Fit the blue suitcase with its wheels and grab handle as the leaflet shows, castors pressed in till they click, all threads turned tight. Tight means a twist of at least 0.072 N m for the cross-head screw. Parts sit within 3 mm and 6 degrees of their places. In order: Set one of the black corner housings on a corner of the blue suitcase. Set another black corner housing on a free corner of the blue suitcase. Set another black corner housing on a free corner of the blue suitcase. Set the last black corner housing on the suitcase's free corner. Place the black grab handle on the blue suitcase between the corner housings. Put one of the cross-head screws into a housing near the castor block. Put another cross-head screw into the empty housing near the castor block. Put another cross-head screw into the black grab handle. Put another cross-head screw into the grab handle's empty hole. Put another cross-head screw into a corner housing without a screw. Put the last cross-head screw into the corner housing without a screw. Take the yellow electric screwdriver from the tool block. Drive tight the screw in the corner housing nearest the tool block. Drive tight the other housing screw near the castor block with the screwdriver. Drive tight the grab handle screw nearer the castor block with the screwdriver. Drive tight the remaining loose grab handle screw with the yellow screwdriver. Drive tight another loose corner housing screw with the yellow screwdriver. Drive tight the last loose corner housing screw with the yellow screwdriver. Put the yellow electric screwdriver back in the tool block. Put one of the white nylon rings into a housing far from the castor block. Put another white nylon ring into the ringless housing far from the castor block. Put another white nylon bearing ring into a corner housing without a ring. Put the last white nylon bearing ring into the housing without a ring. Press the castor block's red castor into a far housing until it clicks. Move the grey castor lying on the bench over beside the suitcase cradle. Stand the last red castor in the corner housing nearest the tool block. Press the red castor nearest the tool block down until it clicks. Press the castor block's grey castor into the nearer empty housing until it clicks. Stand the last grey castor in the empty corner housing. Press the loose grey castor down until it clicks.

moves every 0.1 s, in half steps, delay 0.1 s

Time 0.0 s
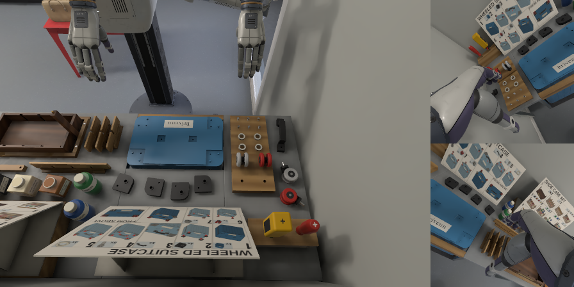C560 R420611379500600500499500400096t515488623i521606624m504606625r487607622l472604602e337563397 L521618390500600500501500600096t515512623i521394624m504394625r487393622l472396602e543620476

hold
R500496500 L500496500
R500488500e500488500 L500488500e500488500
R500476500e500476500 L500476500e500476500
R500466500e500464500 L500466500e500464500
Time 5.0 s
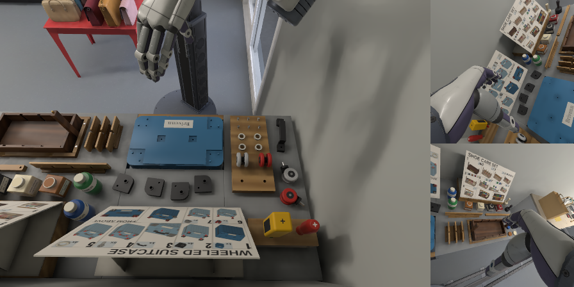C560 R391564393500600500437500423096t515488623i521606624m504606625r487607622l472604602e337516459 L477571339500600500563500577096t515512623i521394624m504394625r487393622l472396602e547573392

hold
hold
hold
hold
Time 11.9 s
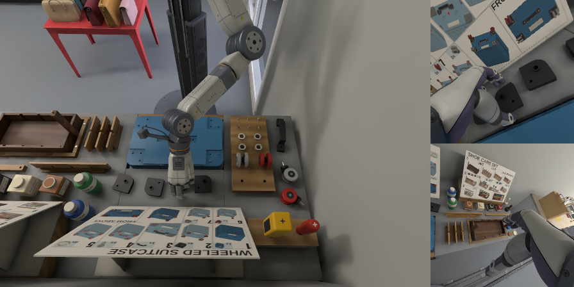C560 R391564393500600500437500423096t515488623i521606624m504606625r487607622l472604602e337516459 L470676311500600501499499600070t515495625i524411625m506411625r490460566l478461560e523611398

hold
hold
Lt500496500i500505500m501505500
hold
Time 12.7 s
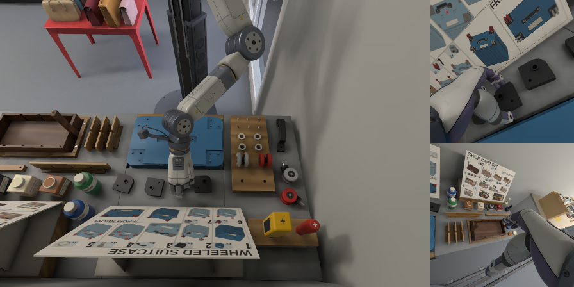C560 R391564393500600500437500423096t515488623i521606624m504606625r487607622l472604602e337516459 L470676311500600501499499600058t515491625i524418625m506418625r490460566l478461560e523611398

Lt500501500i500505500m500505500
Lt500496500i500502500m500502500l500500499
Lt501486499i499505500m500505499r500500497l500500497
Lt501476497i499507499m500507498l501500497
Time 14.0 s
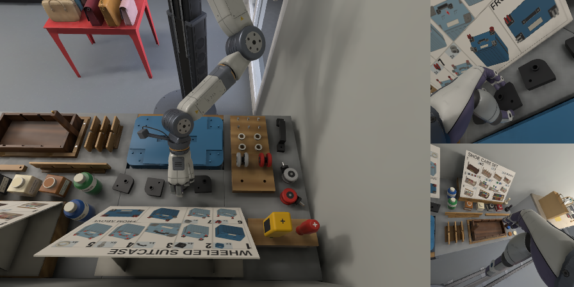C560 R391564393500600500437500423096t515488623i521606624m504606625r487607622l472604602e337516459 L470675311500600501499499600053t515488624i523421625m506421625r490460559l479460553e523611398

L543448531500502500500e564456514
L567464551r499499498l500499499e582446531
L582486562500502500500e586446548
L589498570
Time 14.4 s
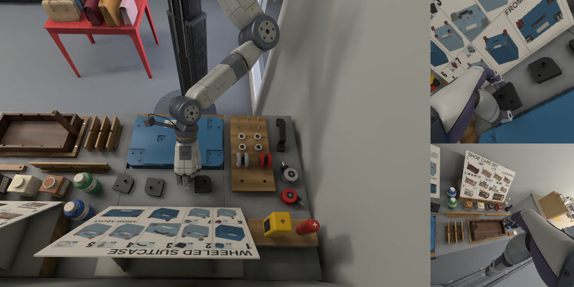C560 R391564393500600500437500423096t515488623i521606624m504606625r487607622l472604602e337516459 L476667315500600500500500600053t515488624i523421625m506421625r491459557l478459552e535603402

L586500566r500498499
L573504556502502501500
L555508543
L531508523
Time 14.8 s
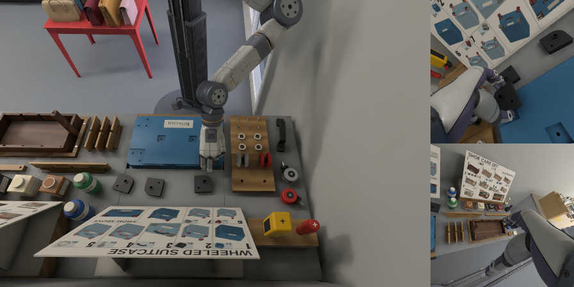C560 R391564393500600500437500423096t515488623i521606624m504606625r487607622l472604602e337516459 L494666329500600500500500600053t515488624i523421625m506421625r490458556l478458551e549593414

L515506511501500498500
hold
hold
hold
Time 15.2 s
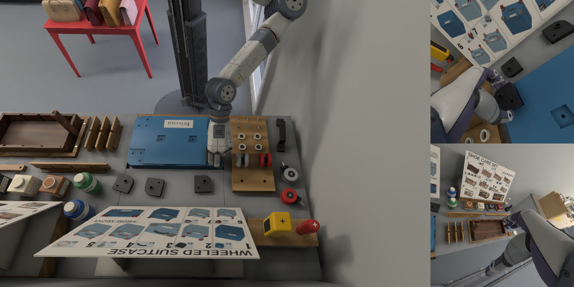C560 R391564393500600500437500423096t515488623i521606624m504606625r487607622l472604602e337516459 L500667334500600501501499600053t515488624i523421625m506421625r490457556l478458551e552592418

hold
L500502496
L499506493
L499510493
L501512498
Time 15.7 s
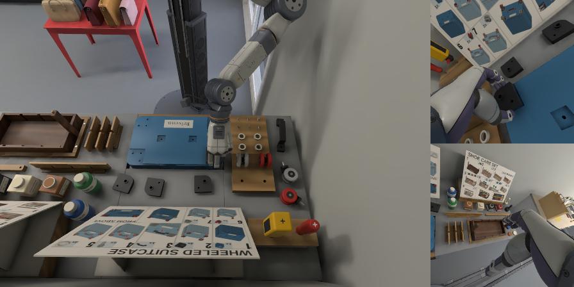C560 R391564393500600500437500423096t515488623i521606624m504606625r487607622l472604602e337516459 L499668333500600501501499600053t515488624i523421625m506421625r490457556l478458551e551592417

L502510501
L499508502500498500500
hold
hold
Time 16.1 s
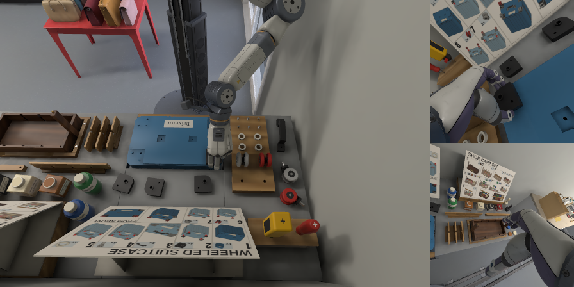C560 R391564393500600500437500423096t515488623i521606624m504606625r487607622l472604602e337516459 L499670333500600501501499600053t515488624i523421625m506421625r490457556l478458551e550594417

hold
Lt501488499i500506500m500506499
Lt500499500i500500501m500501500
Lt500502500i500498500m500498500
Lt500504500i500496500m500496500
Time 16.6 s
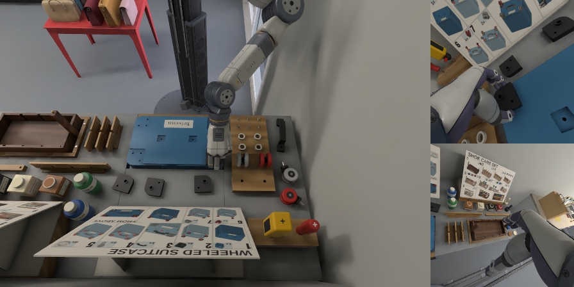C560 R391564393500600500437500423096t515488623i521606624m504606625r487607622l472604602e337516459 L499670333500600501500499600054t515489624i524420626m506420625r490457556l478458551e550594417

Lt500508500i500491499m500490500r500501502l500501501
Lr500504503l500500503
Lt500503500m500494500r500501505l500501503
Lm500499500r500501503l501502506
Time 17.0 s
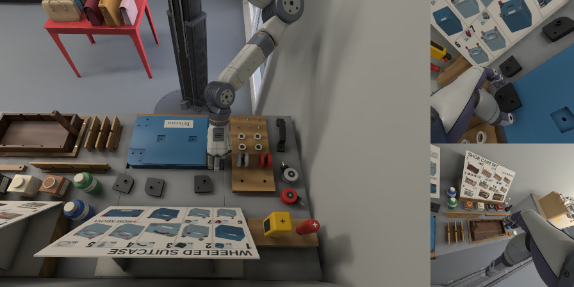C560 R391564393500600500437500423096t515488623i521606624m504606625r487607622l472604602e337516459 L499670333500600501500499600069t515496624i524412625m506412626r490458557l478459552e550594417

Lr500499505
Lr500501505
Lr500501505l500500502
Ll500500502
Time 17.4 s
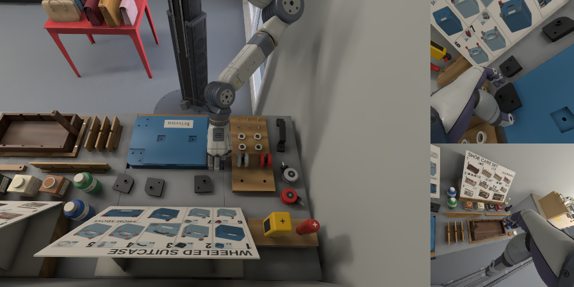C560 R391564393500600500437500423096t515488623i521606624m504606625r487607622l472604602e337516459 L499670333500600501500499600070t515496624i524411625m506411626r490459563l479461558e550594417

hold
L500498500
L500488500
L498478495e508480488
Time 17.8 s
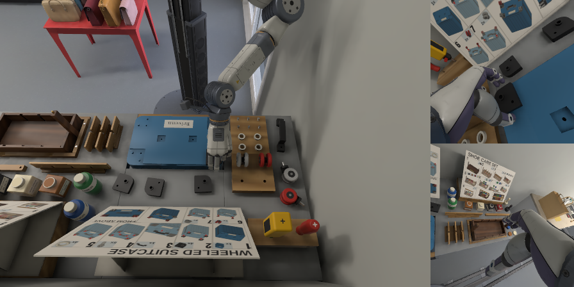C560 R391564393500600500437500423096t515488623i521606624m504606625r487607622l472604602e337516459 L499670333500600501500499600070t515496624i524411625m506411626r490460566l478461560e550594417

L488470473e499482469
L478470448500498500500e485494451
L467482423500494500500e467510438
L463496413498494499500
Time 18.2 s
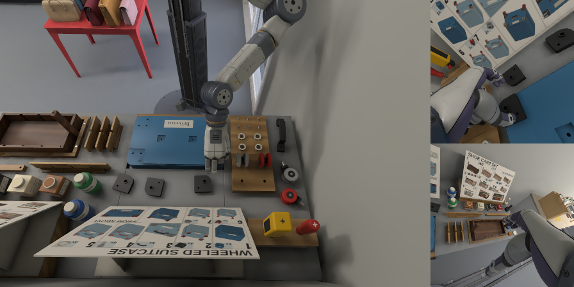C560 R391564393500600500437500423096t515488623i521606624m504606625r487607622l472604602e337516459 L496664326500600501499499600070t515496624i524411625m506411626r490460566l478461560e550591412

L468512421498496499500
L476520443500496500500
L485514471
L495504491
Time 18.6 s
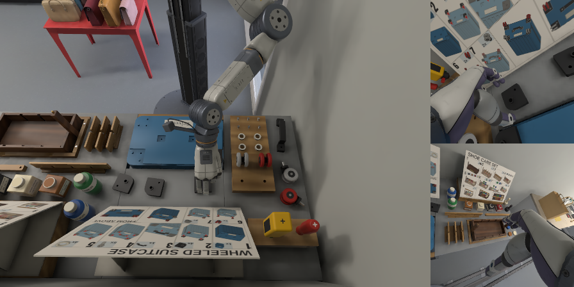C560 R391564393500600500437500423096t515488623i521606624m504606625r487607622l472604602e337516459 L490666311500600501496499600070t515496624i524411625m506411626r490460566l478461560e540597400

hold
hold
hold
L499518497498500499500
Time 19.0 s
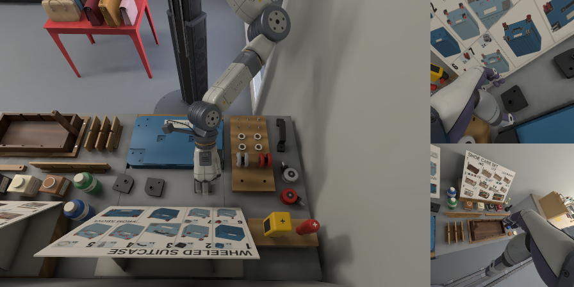C560 R391564393500600500437500423096t515488623i521606624m504606625r487607622l472604602e337516459 L490667311500600501495499600070t515496624i524411625m506411626r490460566l478461560e538598400

L498534495
L499540497497500501500
L501532498
L500526500
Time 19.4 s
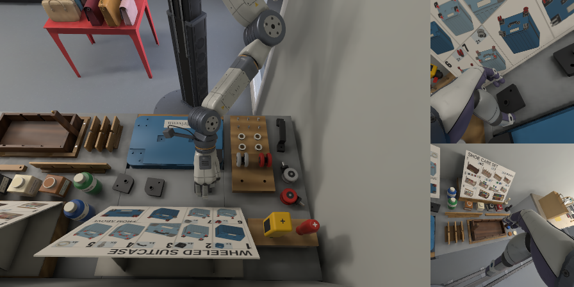C560 R391564393500600500437500423096t515488623i521606624m504606625r487607622l472604602e337516459 L490673310500600499496501600070t515496624i524411625m506411626r490460566l478461560e536601400

L500518500
L500512500
hold
L500500500
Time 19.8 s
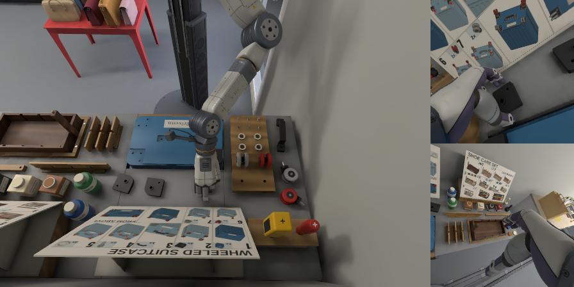C560 R391564393500600500437500423096t515488623i521606624m504606625r487607622l472604602e337516459 L490676310500600499496501600070t515496624i524411625m506411626r490460566l478461560e534603401

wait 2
Lt500495500i500506500m500505500
hold
Lt500495500i500506500m500505500
Lt500495500i500506501m500505500
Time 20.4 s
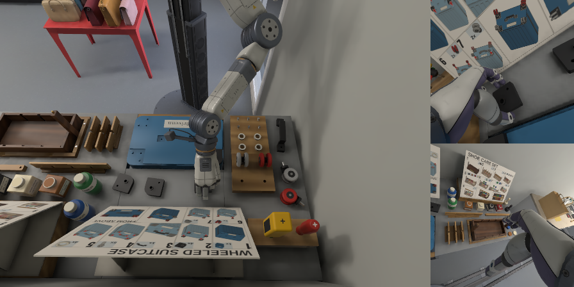C560 R391564393500600500437500423096t515488623i521606624m504606625r487607622l472604602e337516459 L490676310500600499495501600062t515492624i524416625m506415626r490460566l478461560e534603401

Lt500495500i500506501m500505500
Li500505500m500505500
Lt500501500i500500499m500505500
Lt501495500i500502499m500502499
Lt501485499i499505500m500505499r500500498l501500498
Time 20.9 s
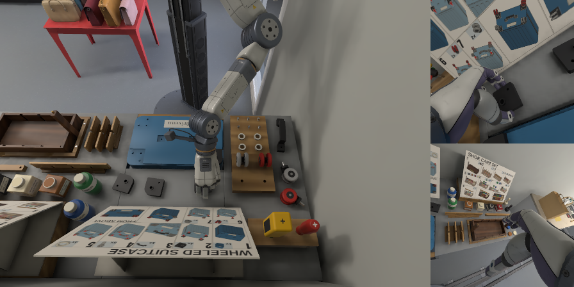C560 R391564393500600500437500423096t515488623i521606624m504606625r487607622l472604602e337516459 L490676310500600499495501600055t515490624i524420626m506419626r490460566l478461560e534603401

Lt502476497i499510499m500508498r500500497
Lt501477497i499511499m500510498l501500497
Lt501477496i499513498m500512497r500500497l501500497
Lr500500497
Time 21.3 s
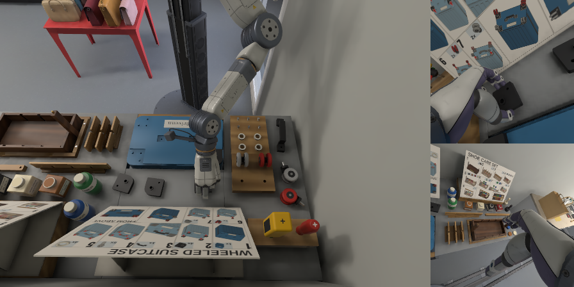C560 R391564393500600500437500423096t515488623i521606624m504606625r487607622l472604602e337516459 L490676310500600499495501600053t515488624i524420625m506420625r490460564l479461558e534603401

Lr500500497l500500498
Lr500500497l500500498
L500498500
L500484500r500499497l500499498
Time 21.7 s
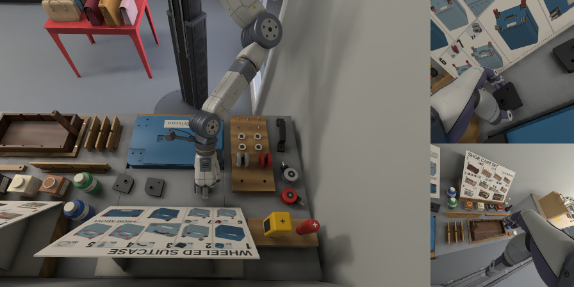C560 R391564393500600500437500423096t515488623i521606624m504606625r487607622l472604602e337516459 L490676310500600499495501600053t515488624i524420625m507420625r490460560l479461554e534603401

L501466503
L503446521500502500500
L509434544r499499498l500499498
L513446577500502500500
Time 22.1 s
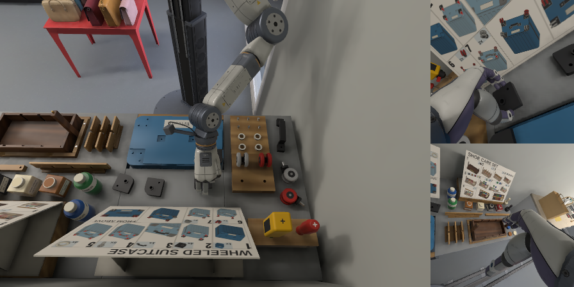C560 R391564393500600500437500423096t515488623i521606624m504606625r487607622l472604602e337516459 L491668313500600499496501600053t515488624i524420625m507420625r490459558l479460553e538600401

L515470602500504500500e561458559
L518490618r500498499l500499499
L520498619502504501500
L522502620
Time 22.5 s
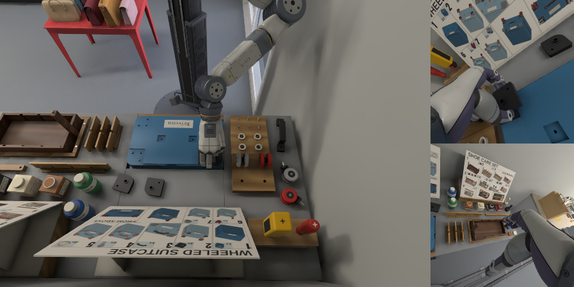C560 R391564393500600500437500423096t515488623i521606624m504606625r487607622l472604602e337516459 L494662334500600498498502600053t515488624i524420625m507420625r490458556l478458551e550592413

L521500617
L519506617500502500500e522486605
L518512614500504500500e517482602
L516522593e506488587
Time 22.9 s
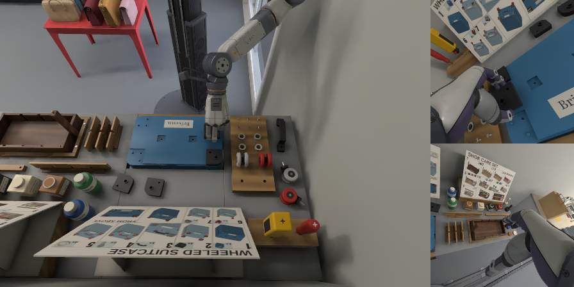C560 R391564393500600500437500423096t515488623i521606624m504606625r487607622l472604602e337516459 L498663358500600499500501600053t515488624i524420625m507420625r490457556l478458551e556590435

L511526567
L505520537
L501512516
L501504503
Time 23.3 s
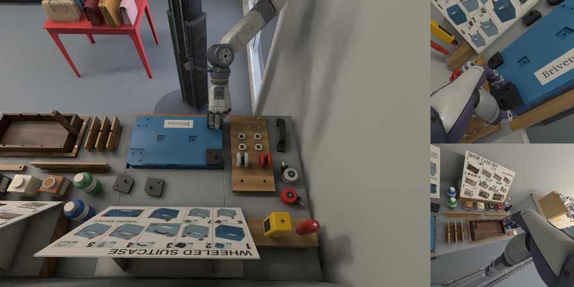C560 R391564393500600500437500423096t515488623i521606624m504606625r487607622l472604602e337516459 L500667370499600499501501600053t515488624i524420625m507420625r490457556l478458551e557589449

hold
hold
hold
L501502498
L500506496
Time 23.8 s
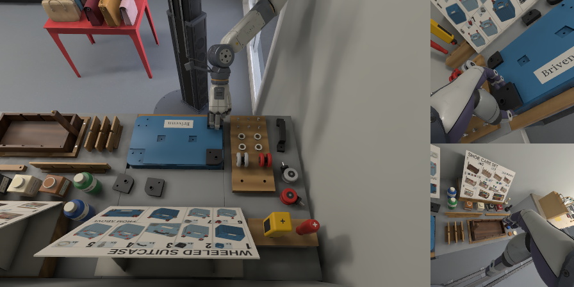C560 R391564393500600500437500423096t515488623i521606624m504606625r487607622l472604602e337516459 L500667370500600499501501600053t515488624i524420625m507420625r490457556l478458551e557589450

L500510496
L501512498500502500500
L500510500
L500508500
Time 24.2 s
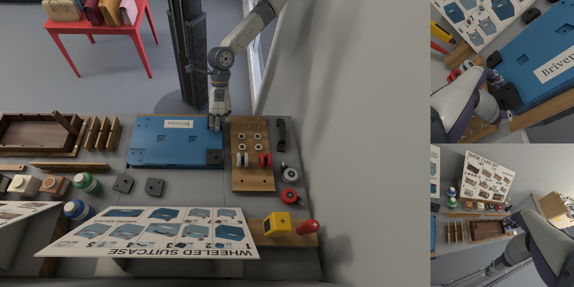C560 R391564393500600500437500423096t515488623i521606624m504606625r487607622l472604602e337516459 L500669370500600499502501600053t515488624i524420625m507420625r490457556l478458551e556590449

hold
hold
hold
Lt501488499i500506499m499506499
Lt500501500i500501500m500501500
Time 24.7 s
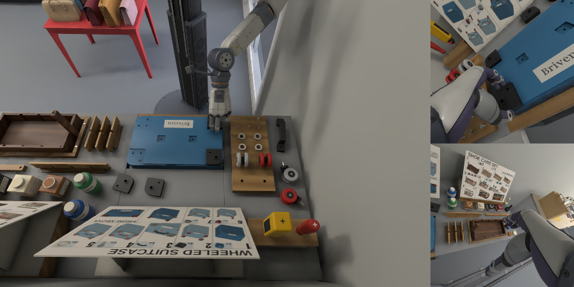C560 R391564393500600500437500423096t515488623i521606624m504606625r487607622l472604602e337516459 L500670370500600499502501600053t515488624i524420625m507420625r490457556l478458551e556590449

Lt500502500i500498500m500498500
Lt500504500i500496500m500496500
Lt500507500i500491500m500491500r500501502l500501501
Li500492500m500492500r500503503l501503503
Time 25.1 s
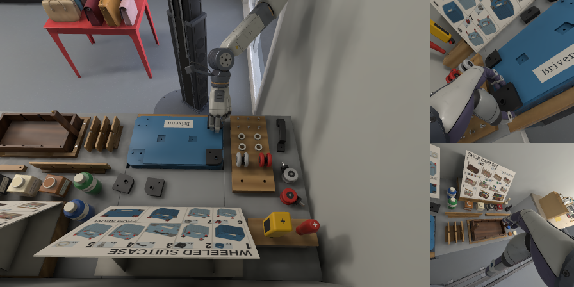C560 R391564393500600500437500423096t515488623i521606624m504606625r487607622l472604602e337516459 L500670370500600499502501600059t515491624i524418625m506417625r490457556l478458551e556590449

Lt500504500r500502506l500501504
Lt501500500r500501504l500501503
Lt500499500r500500503l501501506
Lr500499504
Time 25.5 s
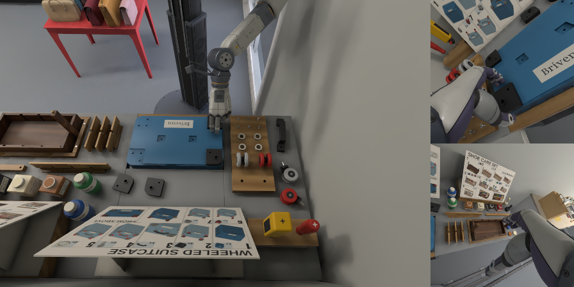C560 R391564393500600500437500423096t515488623i521606624m504606625r487607622l472604602e337516459 L500670370500600499502501600071t515496624i524411625m506410625r490460561l478460555e556590449

hold
hold
L500488500r500500502
L495476497500496500500
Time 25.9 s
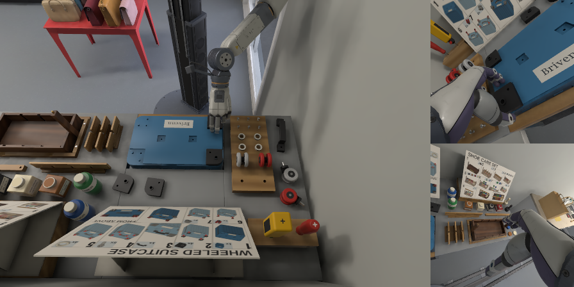C560 R391564393500600500437500423096t515488623i521606624m504606625r487607622l472604602e337516459 L500670370500600499502501600070t515496624i524411625m506410625r490459564l479461559e556590449

L472468478500482500500r500501501
L445470457500468500500e461572456
L420482439500458500500e430606428
L408494427501454498500
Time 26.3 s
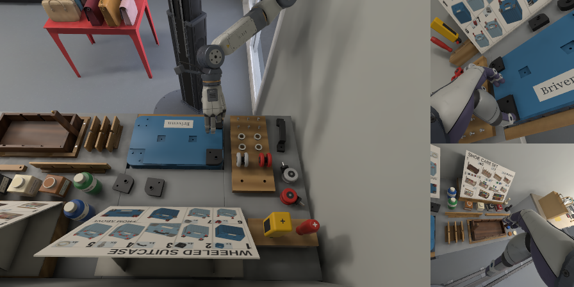C560 R391564393500600500437500423096t515488623i521606624m504606625r487607622l472604602e337516459 L493664364500600499486501599070t515496624i524411625m506410625r490460566l479461559e553596446

L401500423503452499500
L397500422502452501500
L395498421500452500500
L395498421500452500500e340558407
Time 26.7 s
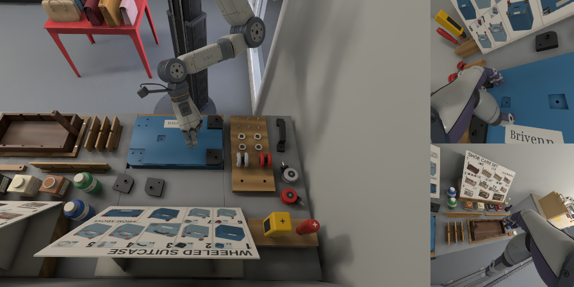C560 R391564393500600500437500423096t515488623i521606624m504606625r487607622l472604602e337516459 L473664349500600500454500589070t515496624i524411625m506410625r490460566l479461559e529620428

L394498420500452500500e340534408
L395498418500452500500e337514414
L395496418500452500500e335494417
L395496421498452499500e338472421
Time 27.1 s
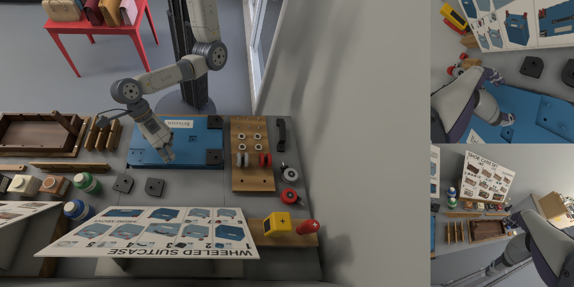C560 R391564393500600500437500423096t515488623i521606624m504606625r487607622l472604602e337516459 L451664332500600501426500568070t515496624i524411625m506410625r490460566l479461559e496629410

L404498427498454499500e353452428
L410500432500458500500e363436430
L422506440500462500500e380426436
L439514452500470500500e402424446
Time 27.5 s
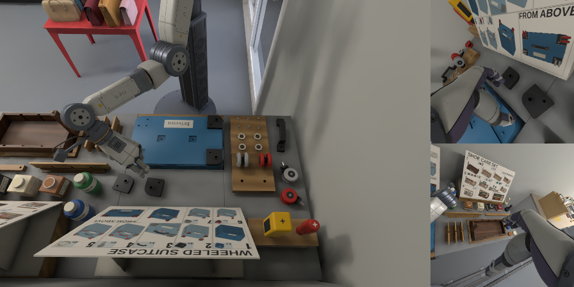C560 R391564393500600500437500423096t515488623i521606624m504606625r487607622l472604602e337516459 L431664317500600501409500541070t515496624i524411625m506410625r490460566l479461559e464620394

L455520464499476502500e420424454
L474514479499486502500e453446472
hold
L502502501
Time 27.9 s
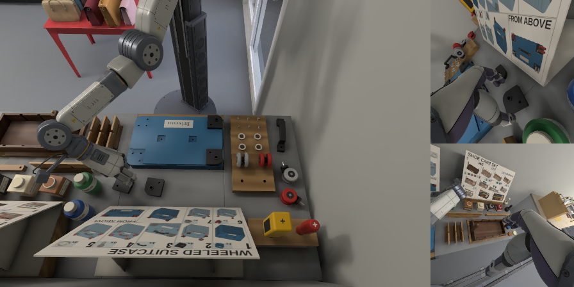C560 R391564393500600500437500423096t515488623i521606624m504606625r487607622l472604602e337516459 L423666311500600500404500527070t515496624i524411625m506410625r490460566l479461559e447605385

L504502502500500500500
hold
hold
L501518498
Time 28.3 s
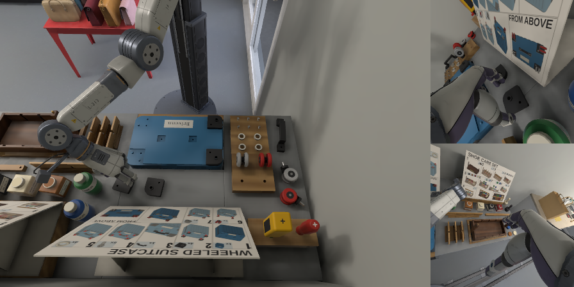C560 R391564393500600500437500423096t515488623i521606624m504606625r487607622l472604602e337516459 L423667311500600500404500527070t515496624i524411625m506410625r490460566l479461559e447604385

L503534499
L503540499
L501532498
L499526497
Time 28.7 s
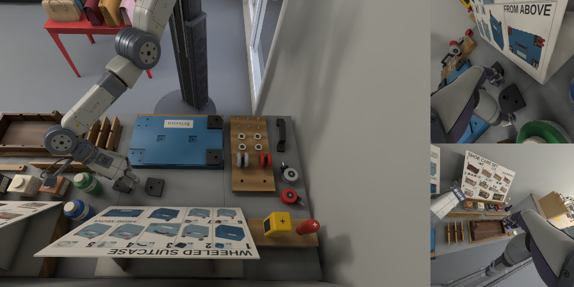C560 R391564393500600500437500423096t515488623i521606624m504606625r487607622l472604602e337516459 L424672311500600500404500527070t515496624i524411625m506410625r490460566l479461559e446603384

L500520500
hold
hold
hold
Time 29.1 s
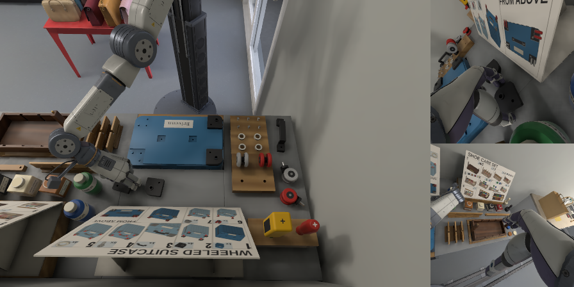C560 R391564393500600500437500423096t515488623i521606624m504606625r487607622l472604602e337516459 L424676311500600500404500527070t515496624i524411625m506410625r490460566l479461559e444600383

Lt500495500i500506500m500505500
hold
Lt500495500i500506500m500505500
Lt500495500i500506500m500505500
Lt500496500i500505500m500505500
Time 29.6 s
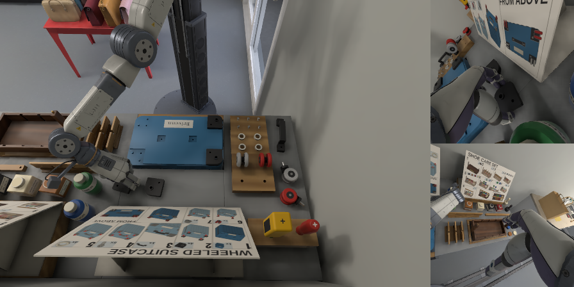C560 R391564393500600500437500423096t515488623i521606624m504606625r487607622l472604602e337516459 L424676311500600500404500527062t515492624i524416625m506414625r490460566l479461559e444600383

Lt500496500i500505500m500505500
Lt500501500i500499500m500505500
Lt500499500i500501500m500501500
Lt501490499i499504500m500503499r500500499l500499499
